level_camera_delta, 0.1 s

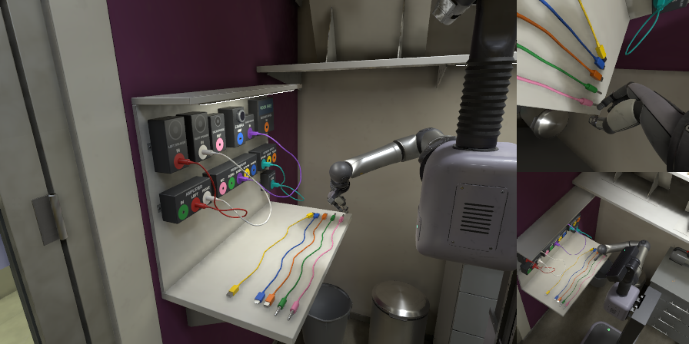R 294 482 1046, 52 85 6, -43 20 88, 7, tips 13 25 104, 13 53 105, 5 36 62, -8 34 56. Base. Camera 534, -1 30 96, 100 4 0

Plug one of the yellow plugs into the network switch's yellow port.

R473514494516480491500t500500500i500500500m500500500r500500500 B500500500
